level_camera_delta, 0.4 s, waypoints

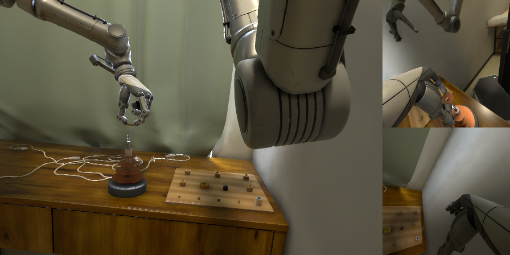R 181 -47 567, 0 100 0, 69 0 73, 104, tips 9 -10 133, 25 112 135, 7 113 135, -11 113 131. L -163 124 659, -8 98 -20, -88 2 47, 14, tips 16 -29 122, 18 -73 123, 7 -47 73, -11 -45 65. Camera 323, 1 18 98, 100 -7 0

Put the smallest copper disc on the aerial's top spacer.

R500500500500500500500 L496518499499500500486t500495499i500505498m500500500r500501501
